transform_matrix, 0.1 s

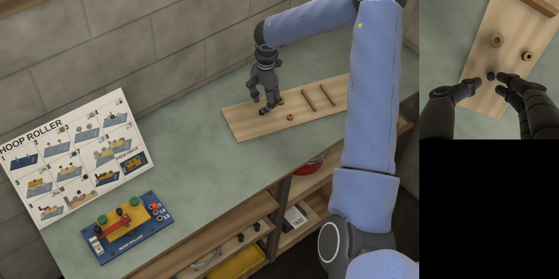R 179 -986 66, 0 1 -100, -64 77 1, 28, tips 0 -26 176, 15 24 178, -15 24 178. Base. Camera 376 228 1407, 0 -62 -79, -100 2 -2
matrix: -0.766 -0.642 0.000 0.179 -0.642 0.766 0.008 -0.986 -0.005 0.006 -1.000 0.066; gripper: 0.028; thumb: 0.000 -0.026 0.176; index: 0.015 0.024 0.178; middle: -0.015 0.024 0.178
base: 0.000 0.000 0.000

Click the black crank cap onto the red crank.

matrix: -0.766 -0.643 -0.002 0.181 -0.643 0.766 0.001 -0.985 0.001 0.002 -1.000 0.065; thumb: 0.000 -0.027 0.176; middle: -0.015 0.024 0.179
